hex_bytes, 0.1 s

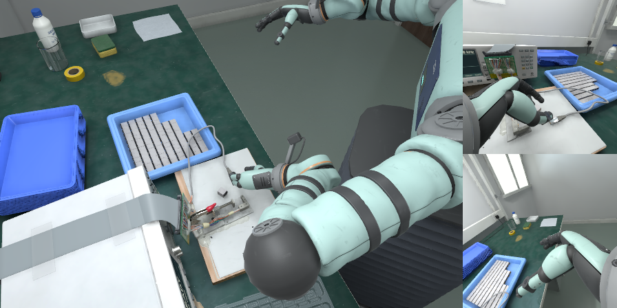R 96 475 768, -74 54 -40, -39 14 91, 81, tips 13 -10 103, 18 89 104, 3 90 105. L 26 650 460, -29 67 68, 92 0 40, 13, tips 13 -21 105, 13 -57 105, 5 -37 62. Camera 747, 0 78 62, 100 -1 0

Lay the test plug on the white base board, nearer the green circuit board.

8008008008008008000008008008008008008008008008007EE80085E800800800D7C800800800800800800800800800
